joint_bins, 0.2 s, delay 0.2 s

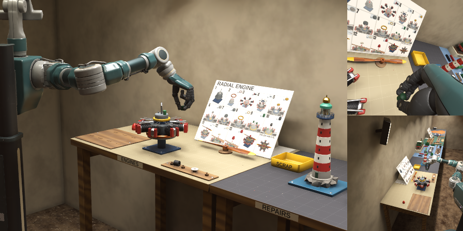R joints 84 136 -75 109 -108 73 -134, 153 -667 1018, -1 1 -100, 34 -94 -1, 4, tips 15 35 124, 25 55 126, 6 54 125, -10 42 56, -22 42 51. Torso joints 636. Base. Camera -1795 -1160 1433, 94 26 -22, 26 -96 0

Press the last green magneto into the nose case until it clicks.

124 118 141 145 135 136 133 0 128 128 128 128 128 128 128 128 128 128 128 128 128 128 128 128 128 128 128
